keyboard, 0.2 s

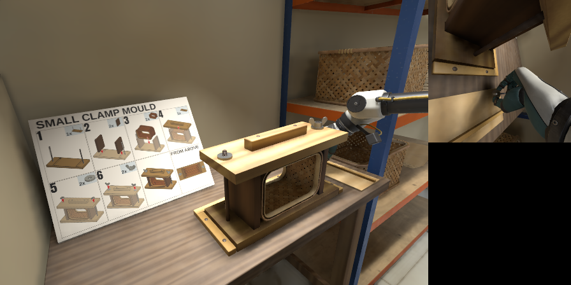R 325 344 673, 6 94 34, -99 0 16, 5, tips 15 33 124, 16 63 126, 6 44 67, -10 41 59, -21 39 53. Base. Camera 379, -2 36 93, 100 6 0

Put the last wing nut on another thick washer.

> r9 x5 middle 0 0 -2 ring 0 0 -2 little 0 1 -1
